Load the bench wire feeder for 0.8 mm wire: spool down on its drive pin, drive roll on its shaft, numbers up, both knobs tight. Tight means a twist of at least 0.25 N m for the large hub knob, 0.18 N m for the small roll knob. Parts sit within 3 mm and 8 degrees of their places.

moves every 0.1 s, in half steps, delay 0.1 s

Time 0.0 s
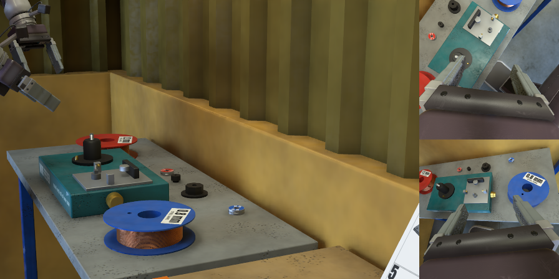C513 R412561605561563548558506419094e375455578 L391555683541584464434500425094e342442700

hold
R500498502 B501497501
B504488503
L500498500 B508477507
R505502492 B512465510
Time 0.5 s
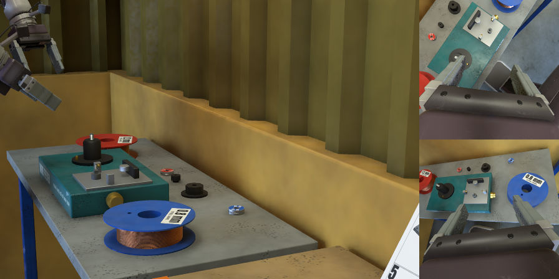C513 R412560604561563548558505419094e376455577 L391555682541583463434500425094e343442699

B515455513
B518447515
B520441517
B521437518
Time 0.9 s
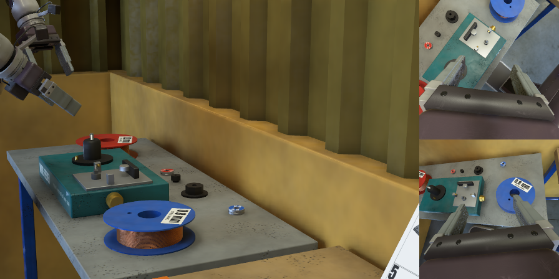C513 R427560589559563550561506421094e389456563 L403554666543584465437500422094e351442684

B522435518
B522437518
B520441517
B518446516
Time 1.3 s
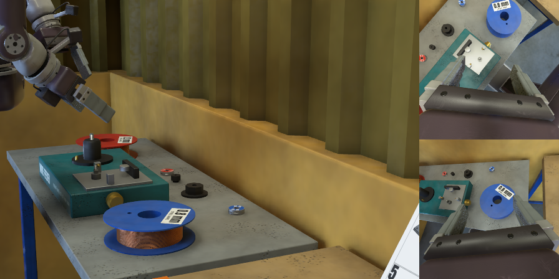C513 R447561572556563554566506425094e410455544 L418555647544584468441500419094e366442663

B515453513
L496500506 B512463510
B509475507
B505487504
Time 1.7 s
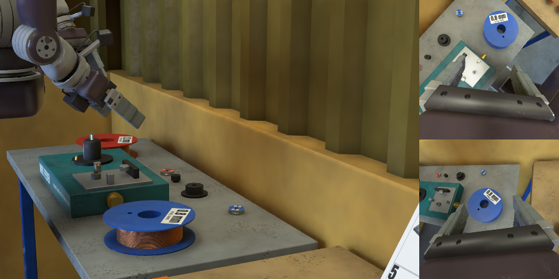C513 R460561560554563556568506427094e425455531 L430555635545584469444500417094e377442647

hold
hold
hold
hold
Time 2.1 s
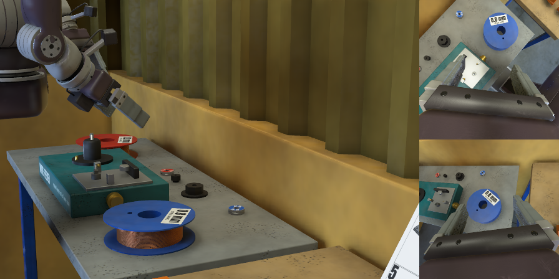C513 R461560560554563556569505427094e428455529 L430555635546584469445500417094e380442645

hold
hold
hold
hold
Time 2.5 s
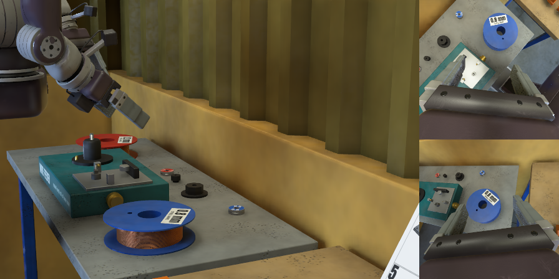C513 R462561559554563556568506427094e429455529 L431555634545584470445500417094e379442645

R502498500 L500502500500502500460
R523498490500504500500 L511518483498512506460
R550500477500508500500 L527538464497524510460
R574502467500512500500 L537552452497532514460
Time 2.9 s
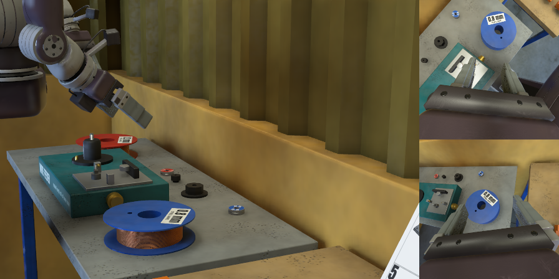C513 R464560558555563555567506426094e429455529 L432557632542585466440498420054e383443645

R587502460500514500500 L542556449499534516460
R591500456500516500500 L542558449503536518500
R587498456500516500500 L540560449505536516500
R573498463498514500500 L540560449509534515500
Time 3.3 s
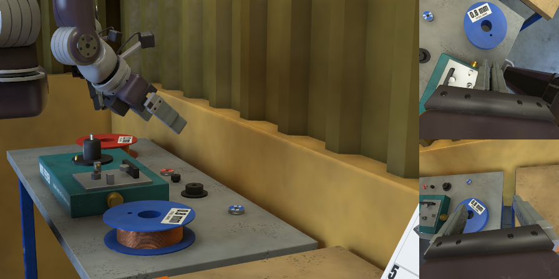C513 R483561550559563550560506420094e436457529 L440570621521589459423490437008e405450645

R556498472498510498500 L542560449511534513500
R529498484 L544560449515534513500
R509496493500504498500 L544560451517532509500
R498496498 L546560451520532505500
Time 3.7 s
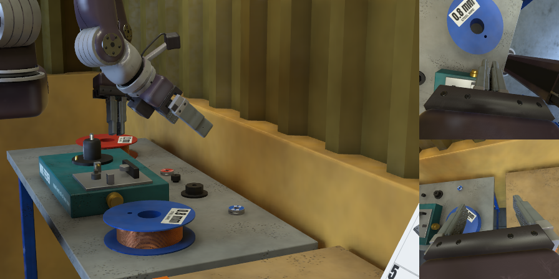C513 R493561545562563546556506417094e441458529 L449583610502594465411486456008e424461635

L548562451522532504500
L550564451524530500500
L552564451524528496500
L551568453525528490500
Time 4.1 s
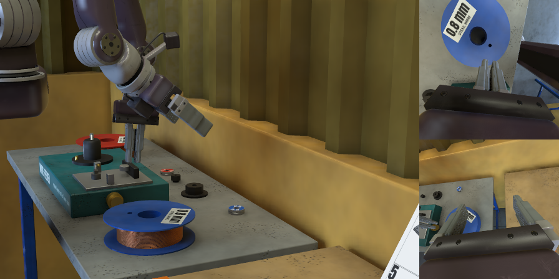C513 R493560545563563545555506416094e441458529 L457595601493598479405487473008e434475622

L547572459525528488500
L534570468519522487500
L521562481513516489500
L509538493
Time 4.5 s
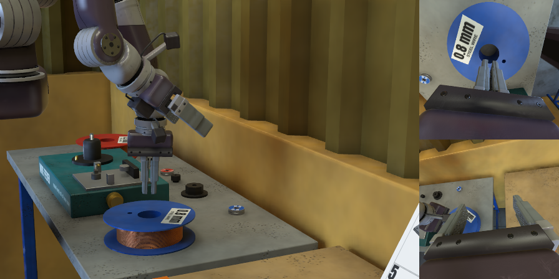C513 R493561545563563545555506416094e441458529 L467611592497600498400497491008e437491609

hold
L500500500500500496500
L498498500
hold
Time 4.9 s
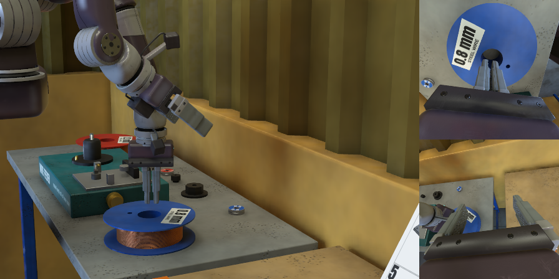C513 R493560545563563545555506416094e441458529 L468615591499600500400499493008e438496607

hold
hold
R496496502 L498498504
L496496504
hold
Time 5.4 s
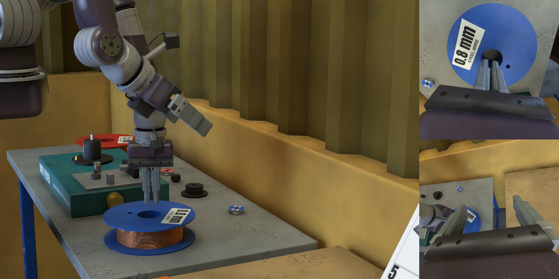C513 R493560545563563545555506416094e440458529 L468614591500600500400500493008e438496607

R496498502
hold
hold
L494520500
L490538497
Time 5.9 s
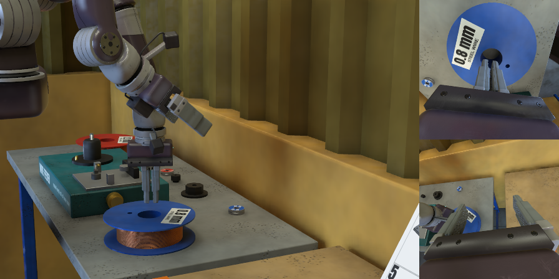C513 R492560545563563546555506416094e440458530 L468614591500600500400500493008e437495607

L490540499
L496530500
L498520500
L498510500
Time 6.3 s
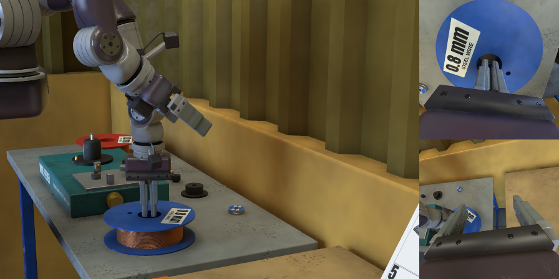C513 R492560545563563545555506416094e440458530 L467622591500600500400500493008e438502606

L496504502
hold
hold
hold
L498500500500500500540
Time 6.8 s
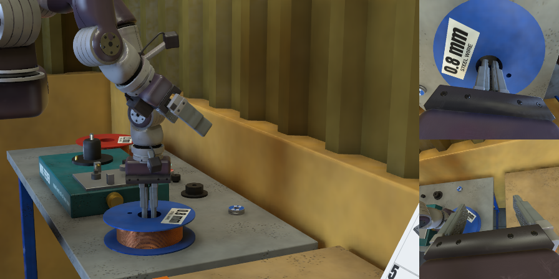C513 R492560545563563546555506416094e440458530 L467624591500600500400500493008e438504606

hold
L498500502
hold
hold
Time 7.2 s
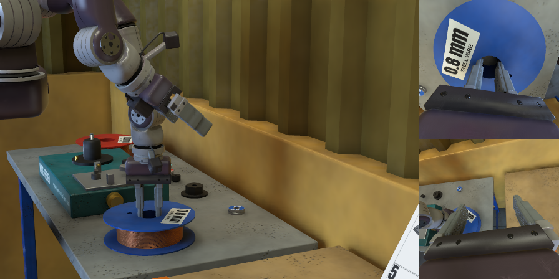C513 R493560545563563546555506416094e440458530 L467624591500600500400500493028e438504606

hold
L498496502
L498488502
L498466502
L498438502500498500500
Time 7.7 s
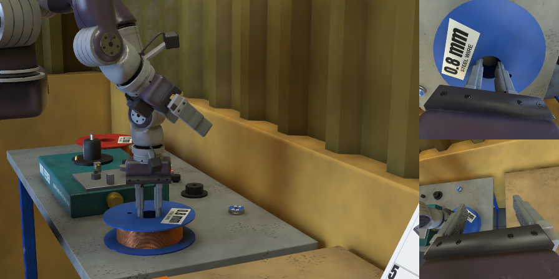C513 R493560545563563546555506416094e440458530 L467624591500600500400500493027e438504606

L502398498500494498500
L500374498500490498500
L500362498498488498500
L498364506498486500500
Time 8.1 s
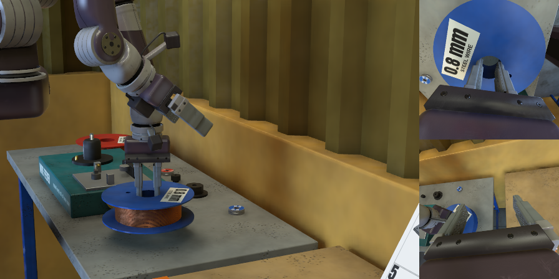C513 R493560545563563546555506416094e440458530 L466609591500600500401500489028e436490607

L490374525500486498500
L479388549500486498500
L465418574500488500500
L457446593500488500500
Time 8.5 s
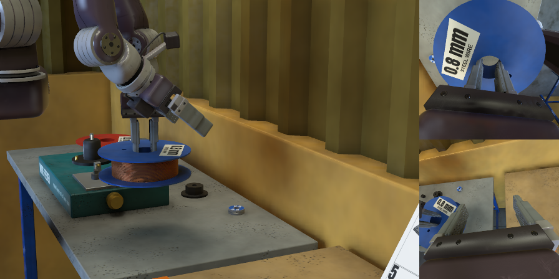C513 R493560545563563546555506417094e440458530 L464586596500600500402500479027e428470613

L449470605500486500500
L451478605500486500500
L449482605500486500500
L451484605500486500500
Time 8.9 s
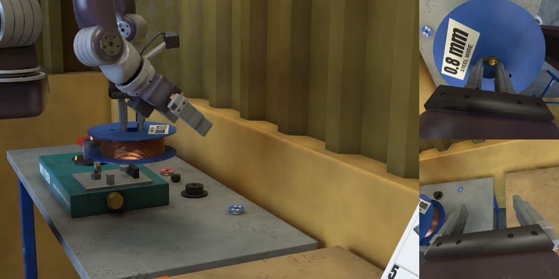C513 R493560545563563546555506417094e440458529 L455581617500600500405500470027e425461626

L449484605500486500500
L449482605500486502500
L449482605500486502500
L449484605500486500500
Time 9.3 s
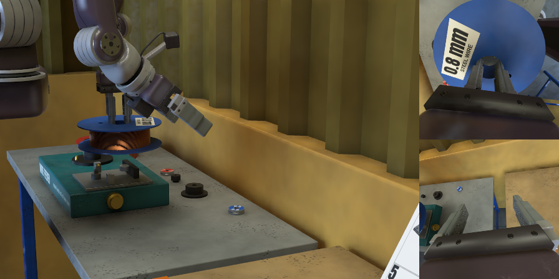C513 R493560545563563546555506416094e440458529 L445581639500600500408500461027e422457640

L449486605500486500500
L449484603500486500500
L449484603500486500500
R496498500 L451484603500486500500
